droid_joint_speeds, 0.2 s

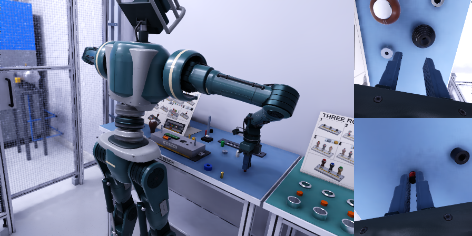R joints 56 85 -90 118 -110 62 -52, 306 -385 34, 0 0 -100, 100 1 0, 10. L joints 90 79 -112 141 -107 76 -35, 270 276 123, 0 -1 -100, -99 16 0, 33. Torso joints 491. Base. Camera -655 -759 540, 74 60 -30, 65 -76 8

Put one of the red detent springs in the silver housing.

[0.09, -0.10, 0.15, 0.43, -0.07, 0.38, 0.48, 1.00, 0.00, -0.01, 0.00, -0.01, 0.01, 0.00, 0.00, 0.70, 0.000, 0.000, 0.000, 0.00]
